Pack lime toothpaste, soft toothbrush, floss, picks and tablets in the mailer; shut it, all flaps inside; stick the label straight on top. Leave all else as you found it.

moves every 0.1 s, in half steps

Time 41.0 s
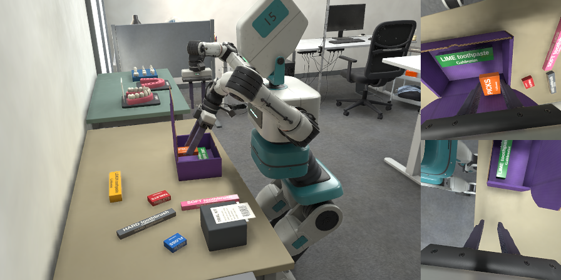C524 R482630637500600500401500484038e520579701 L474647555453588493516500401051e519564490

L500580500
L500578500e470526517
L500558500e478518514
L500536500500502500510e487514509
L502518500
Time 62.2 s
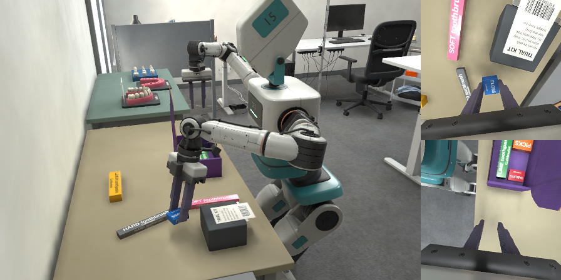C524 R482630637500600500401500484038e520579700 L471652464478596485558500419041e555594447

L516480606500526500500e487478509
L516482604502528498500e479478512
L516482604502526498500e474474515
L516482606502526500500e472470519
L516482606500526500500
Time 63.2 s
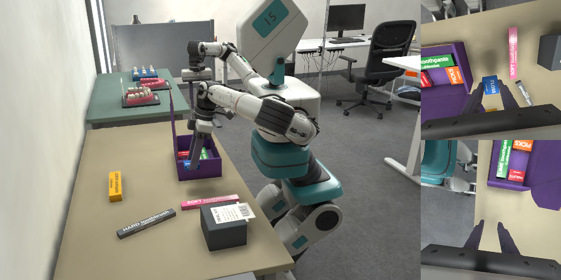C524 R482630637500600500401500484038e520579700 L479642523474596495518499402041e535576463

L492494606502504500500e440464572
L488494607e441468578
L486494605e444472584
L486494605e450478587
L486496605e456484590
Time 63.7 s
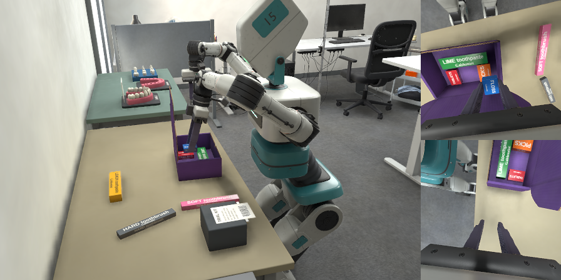C524 R482630637500600500401500484038e520579700 L476640553474596495516499401041e519567486

L483496601e462490590
L478498590e467496581
L472504553502502500500e476504552
L470510517
L480508500
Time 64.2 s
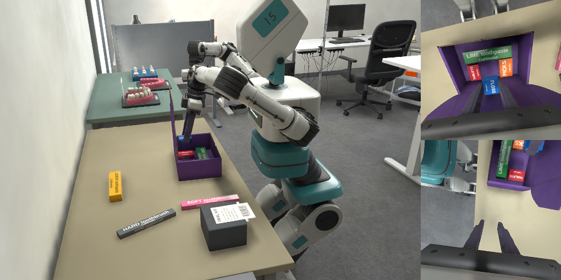C524 R482630637500600500401500484038e520579701 L470640572475597495516499401041e511567504

hold
hold
hold
hold
L500512500
L500530500
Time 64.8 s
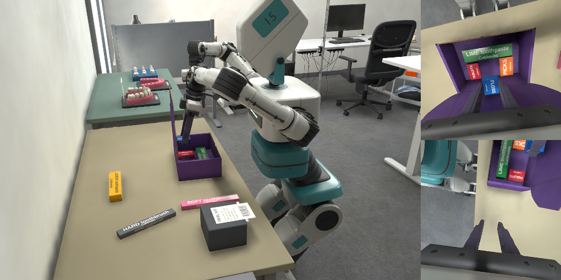C524 R482630637500600500401500484038e520579701 L469642571474597496515500401041e511567504

L500554500
L500572500
L500580500e481526508
L500578500e483526510
L500560500e487522507
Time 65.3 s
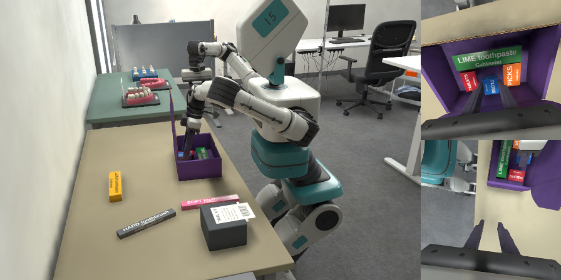C524 R482630637500600500401500484038e520579701 L469661571474597496515500401041e506574505

L500538500500500500510
L500516500
hold
hold
hold
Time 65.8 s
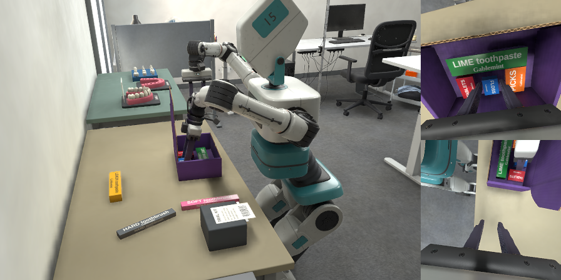C524 R482630637500600500401500484038e520579700 L469666571474597496515500401051e505576506

hold
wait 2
L500484500
L500464500
L500436500
L500416496500500500497
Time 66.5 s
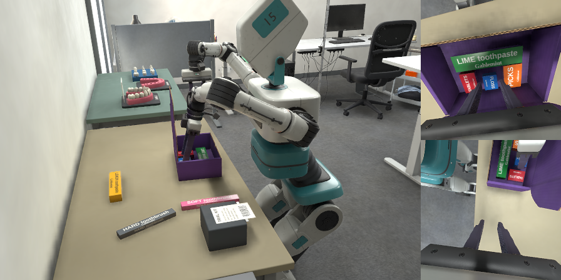C524 R482630637500600500401500484038e520579700 L469658571474596496515500401051e507573505

L507416475500500498500e529468471
L512430451501498494500e534474451
L518458426501498492500e534490431
L525486406501500490500e536506415
L528498398501498490497e540514412
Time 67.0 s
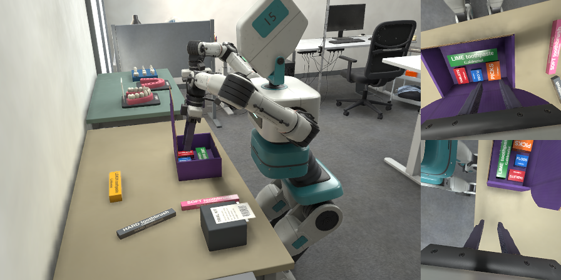C524 R482630637500600500401500484038e520579701 L473643556479598497516501401048e516569489

L528500398501498490500e544520416
L530504399499498490500e547524421
L531508401499498488500e550528427
L533516403501498488500e554532432
L535522405501498490500
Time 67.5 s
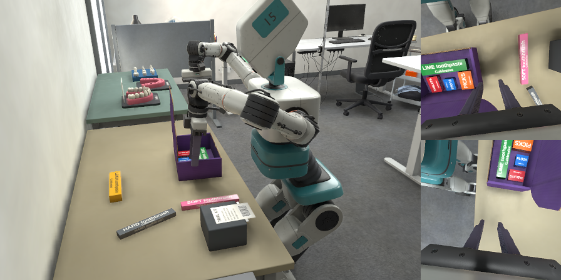C524 R482630637500600500401500484038e520579701 L481645528489599499518501402045e530577466

L539530408499500490500
L542538412499500490500
L540538416501498490500
L537536422501498490500
L529528441499498492500e541526476
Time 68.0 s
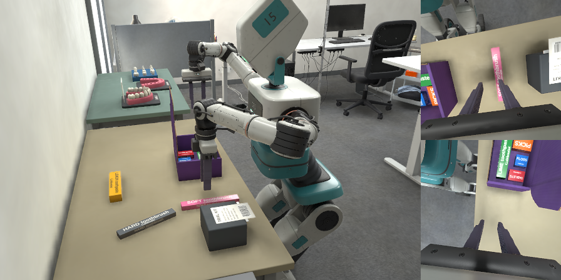C524 R482630637500600500401500484038e520579701 L492654503498600501518501402045e547590451

L518518464
L508508485498500498500
hold
hold
L500498500
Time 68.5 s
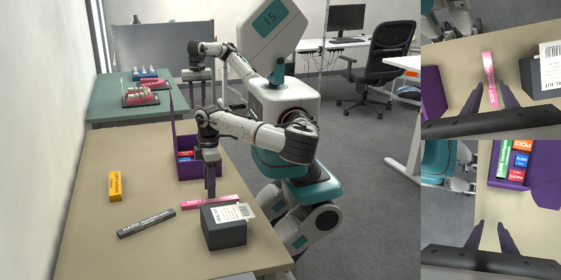C524 R482630637500600500401500484038e520579701 L494657499500600500519500402045e550592449

hold
L500500500
L500502500500500500497
L500510500
L500520500
L500534500
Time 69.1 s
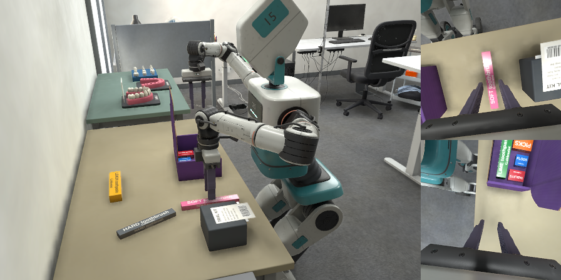C524 R482630637500600500401500484038e520579700 L494659499500600500519500402042e550593449

L500544500500500500497
L500538500
L500524502
L500512500
hold
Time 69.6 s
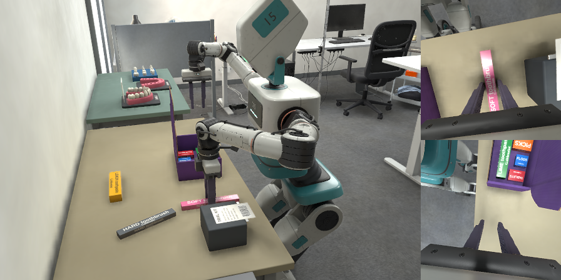C524 R482630637500600500401500484038e520579701 L494667499500600500519500402039e549596448

L500500500
L500498500500500500497
hold
L500500500
hold
hold
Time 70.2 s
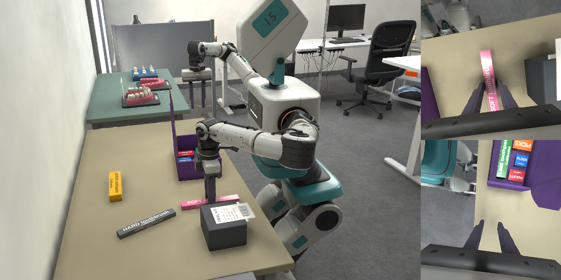C524 R482630637500600500401500484038e520579700 L494667499500600500519500402039e549596448

hold
L500500500500500500497
hold
L500500500500500500497
hold
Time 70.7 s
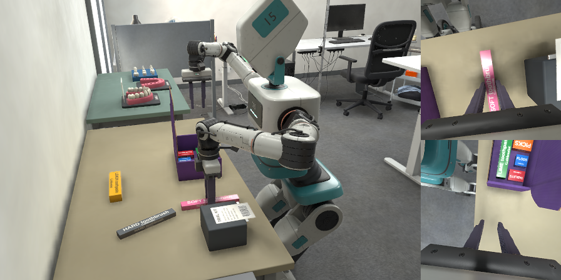C524 R482630637500600500401500484038e520579700 L494667499500600500519500402030e549596448

L500500500500500500497
hold
L500500500500500500497
hold
L500500500500500500497
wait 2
L500484500
L500464502500502500497
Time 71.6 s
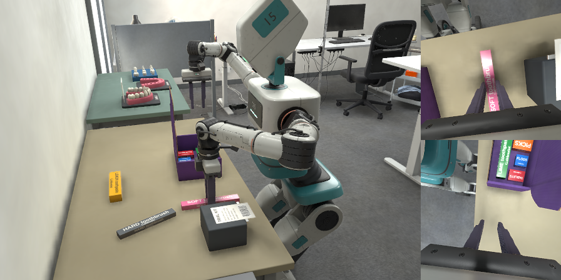C524 R482630637500600500401500484038e520579701 L494667499500600500519500402027e550595448

L505440513500508500500e504474504
L511426523500516500500e499466510
L520438538500526500500
L525458549500534500500
L524468553500536500500
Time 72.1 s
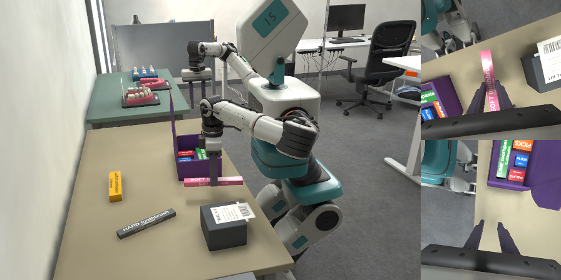C524 R482630637500600500401500484038e520579700 L498650507499600500499500400027e548588451

L524472555500536498500
L520476557500536498500
L514480558500538500500
L505482559500538500500e466468530
L499486558502536498500e462470534
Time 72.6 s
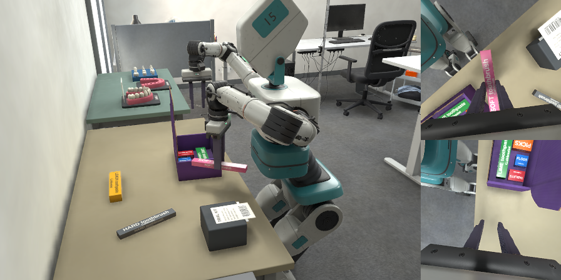C524 R482630637500600500401500484038e520579700 L503644523499600499464499407027e540580458

L495490560502536498500e458476537
L491494561502538500500
L483494562500538500500
L479496562500536500500
L479500564502536500500
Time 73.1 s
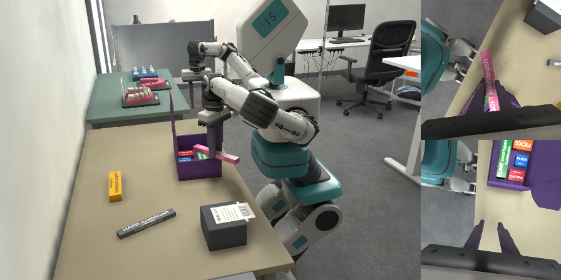C524 R482630637500600500401500484038e520579700 L499642540500600500433500425027e526575470

L477500564502536500500
L477500564500536500500e458492556
L477500564500538500500e461492556
L477500564502538500500
L477500564502536500500
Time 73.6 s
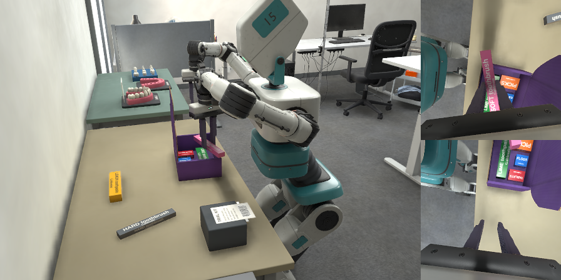C524 R482630637500600500401500484038e520579700 L493642558501600500411500454027e514574486

L477500564502536502500
L479498562502536502500
L482500550500530500500
L486500537500522500500e486500537
L492500521502512500500
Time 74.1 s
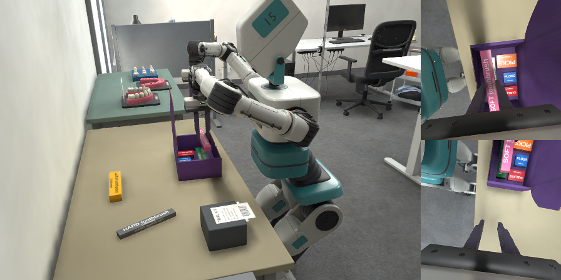C524 R482630637500600500401500484038e520579700 L488642573501600500402501483027e507576500

hold
L500500500500500502500
hold
hold
hold
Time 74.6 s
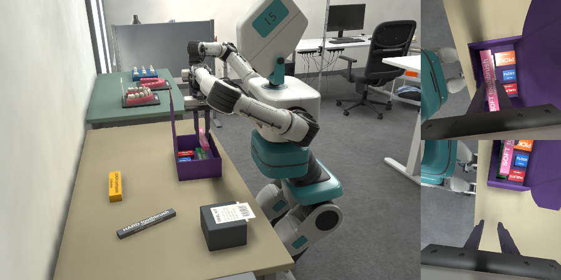C524 R482630637500600500401500484038e520579701 L488641574500600500401500484027e506575501

L500516498
L500534498
L500558500
L500574502
L500566500e490524499
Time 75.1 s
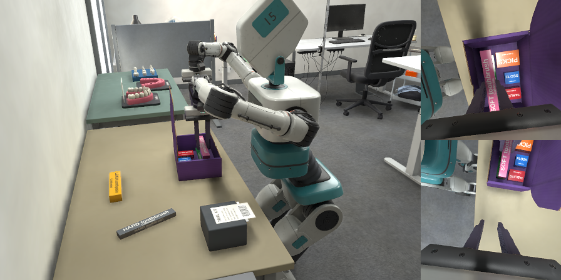C524 R482630637500600500401500484038e520579701 L487654573500600500401500484027e504581501

L500542500500500500510
L502518500
L502506500
hold
hold
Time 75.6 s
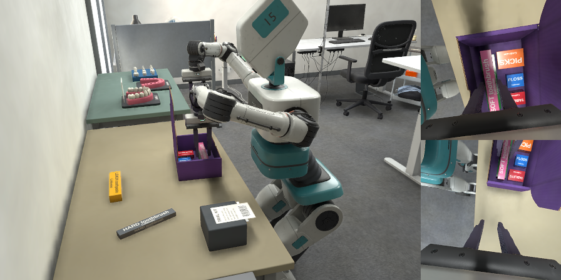C524 R482630637500600500401500484038e520579700 L488659573500600500401500484037e503583501

hold
L500482500
L500462500
L500438500
L498422500
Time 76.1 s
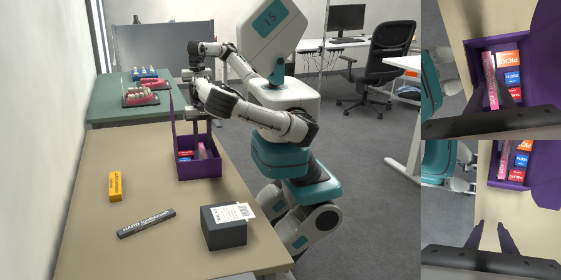C524 R482630637500600500401500484038e520579700 L488649574500600500401500484037e504580501

L500432500e516468502
L500454500
L500478500
hold
L500500500
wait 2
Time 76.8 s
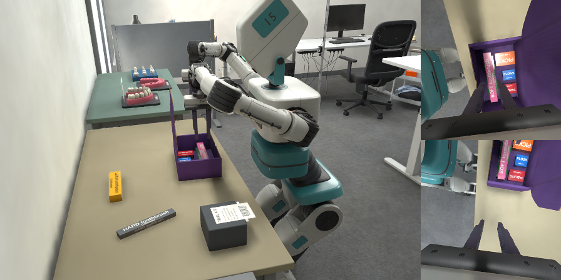C524 R482630637500600500401500484038e520579700 L488640573500600500401500484037e507575501

R500494500e498492500 L500494500e500494498
R500484500e498482500 L500484500e500484498
R500472500e500472500 L500474500e500472498
R500462500e500462498 L500464500e500464500
R500454500e500456498 L500454500e502458500
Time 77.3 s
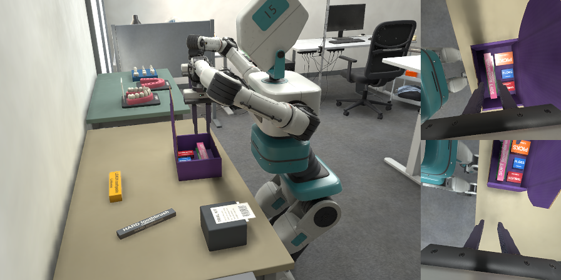C524 R482622637500600500401500484038e520573700 L488633573500600500401500484037e507569501

R500450500e498456498 L500450500e502456500
R500452500e498456498 L500452500e502456500
R500458500e498458498 L500456500e500458500
R500460500e498458500 L500460500e500460500
R500460500e500458500 L500460500e500458500
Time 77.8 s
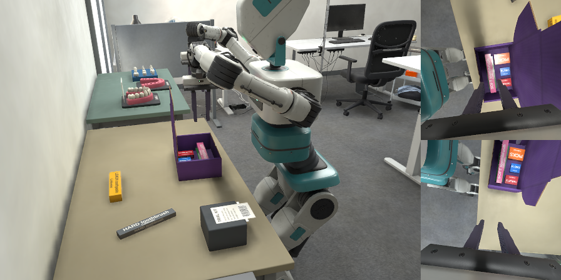C524 R482609637500600500401500484038e519561700 L488620573500600500401500484037e507557501

R500460500e500458500 L500460500e500458500
R500458500e500458500 L500460500e500458500
R500458500e498458498 L500460500e500458500
R500456500e498458498 L500456500e500458500
R500458500e500458498 L500458500e500458500
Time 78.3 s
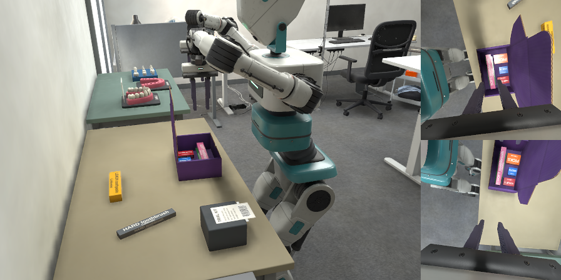C524 R482597637500600500401500484038e519549700 L488608573500600500401500484037e507545501

R500460500e500458498 L500458500e500460500
R500464500e500460500 L500462500e500462498
R500462500e498460500 L500462500e500460498
R500458500e498458500 L500460500e500458500
R500462500e500458500 L500462500e500458500
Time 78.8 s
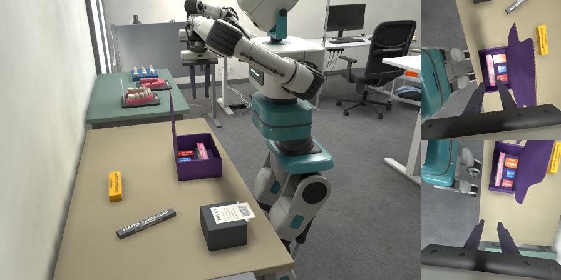C524 R482587637500600500401500484038e519538700 L488598573500600500401500484037e507534501

R500470500e500462502 L500470500e498462498
R500482500e500474502 L500482500e498476498
R500494500 Le500492498
L500498500
hold
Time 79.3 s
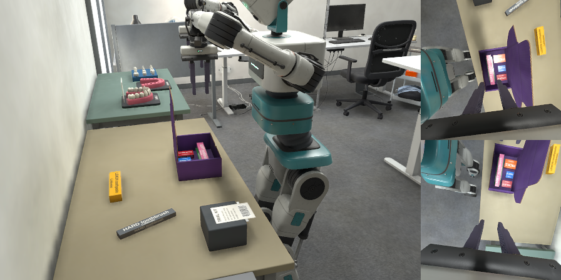C524 R482583637500600500401500484038e520532701 L488594573500600500401500484037e507528501

hold
R500498500
B499500500
B491500500
L500500500 B477500500
B462500500
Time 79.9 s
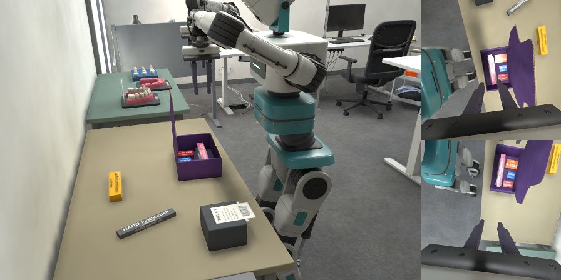C524 R486583638500600500401500484038e524532701 L491594574500600500401500484037e511528502

B452500500
B447500500
B449500500
B457500500
B470500500
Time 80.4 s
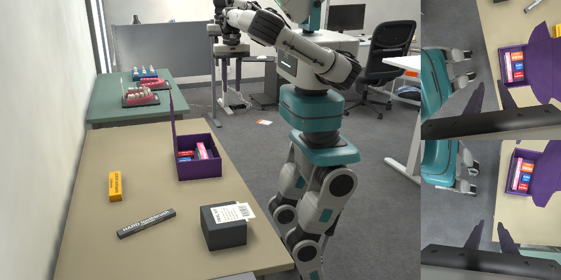C524 R514583642499600500401499484038e551532705 L519593578500600500401500484037e538528506

B486500500
hold
hold
hold
hold
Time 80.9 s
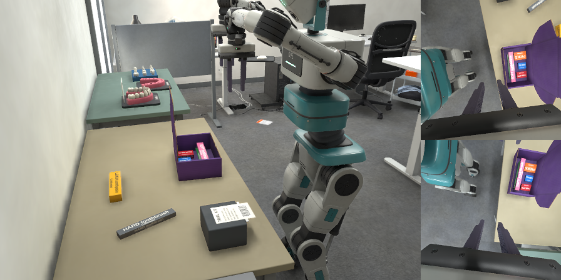C524 R517583642500600500401500484038e554532705 L522594578500600500401500484037e541528506

hold
hold
R487506492 L489502489500500500503
R472510483 L479504475
R447518468 L459510455
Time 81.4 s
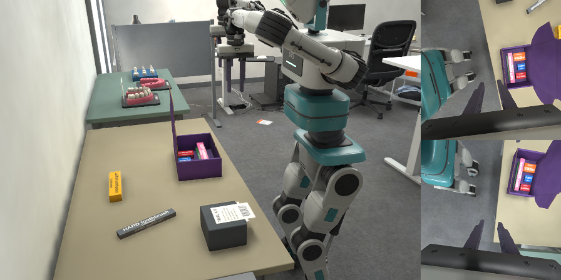C524 R514584640500600500401500484038e552531703 L520594576500600500401500484037e541529504

R429526456 L442514439
R419532449e446484444 L435514430
R415532448e445488437 L434514426
R415532448e445496435 L434514426
R415532448e445502431 L434516426
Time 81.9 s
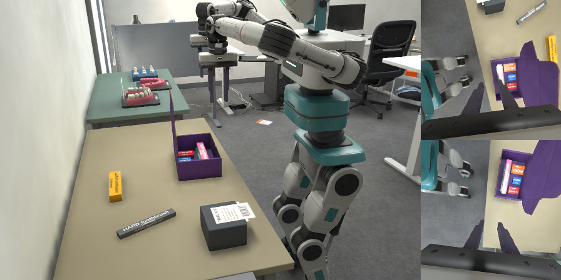C524 R492592627501600500401501484038e536528687 L503598557500600500401500484040e542536494

R413532448500502502500e446510427 L434516426
R413532448e448516424 L434514426
R415532448e453520420 L432514426
R415532448e455526416 L432516428
R417532450e459534415 L431516430
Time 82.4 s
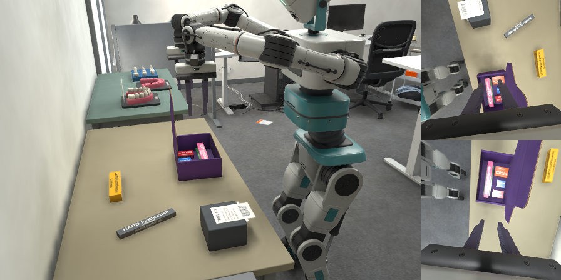C524 R469601613501600500401501485038e522533665 L484602536500600500401500484040e542542490

R423528455e464538411 L431516438498502500500
R440520465e478532427 L429516470
R462512478498500502500e487520450 L435514505
R481506492 L457508527
L480502534
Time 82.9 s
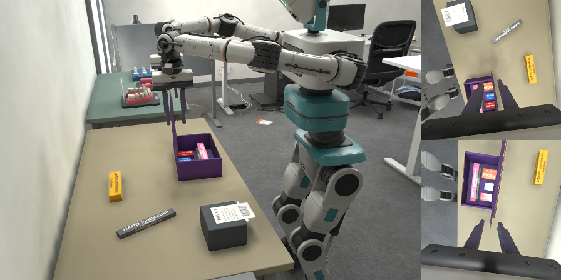C524 R455607605501600500401501485038e516541648 L467606529501600500401501485040e535547502

R500498500 L496500522
L499500508
hold
hold
hold
hold
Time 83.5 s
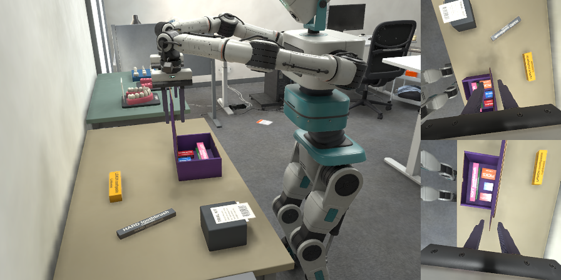C524 R455607605500600500401500485038e516541648 L466607533500600500401500485040e534547504

R500510500 L500510500
R498522500 L500522500
R498538500 L500538500
R500548500 L500548502
R500542502 L498540502e501514494
